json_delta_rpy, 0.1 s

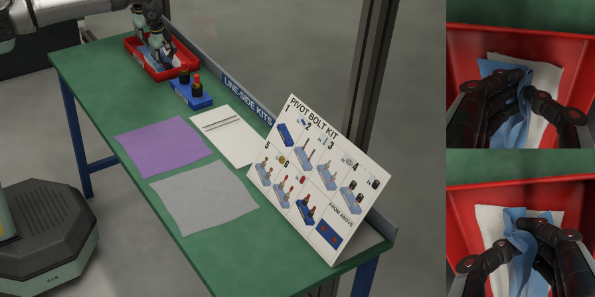R 665 -106 40, 18 0 -98, -98 3 -18, 0, tips 0 -8 143, 23 4 144, 0 9 148, -23 2 144. L 679 72 41, 17 0 -99, 99 -1 17, 2, tips 0 12 144, 23 -5 145, 0 -8 147, -23 -2 145. Base. Camera -166 -1887 1224, 40 65 -64, 85 -52 0

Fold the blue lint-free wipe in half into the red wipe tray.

{"right": {"position": {"x": 0.1, "y": 0.0, "z": 4.4}}, "left": {"position": {"x": -0.5, "y": -0.5, "z": 4.4}, "grip": 0.00}}
